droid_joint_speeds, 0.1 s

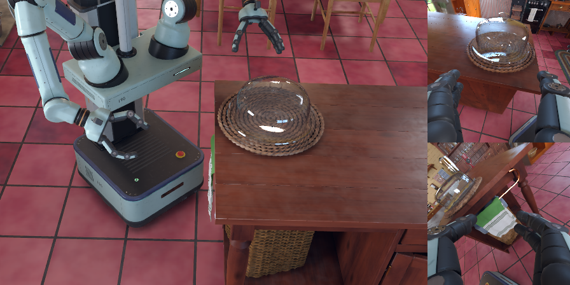R joints 47 17 3 132 64 62 -44, 520 -339 878, 71 59 -39, 27 -74 -62, 79, tips 0 -57 177, 15 45 178, -15 45 178. L joints 16 -11 -7 143 67 36 -39, 489 258 991, 71 -46 -53, -48 -87 11, 152, tips 0 92 177, 15 -91 178, -15 -91 178. Torso joints 381. Camera 1575 -1018 2022, -52 52 -68, 67 74 4

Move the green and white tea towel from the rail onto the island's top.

[-0.05, 0.29, 0.06, 0.10, 0.42, 0.09, -0.04, 0.60, 0.000, 0.027, 0.000, 0.000, -0.036, 0.000, 0.000, -0.036, 0.000, 0.00, 0.00, 0.00, 0.00, 0.00, 0.00, 0.00, 0.00, 0.000, 0.000, 0.000, 0.000, 0.000, 0.000, 0.000, 0.000, 0.000, 0.000]
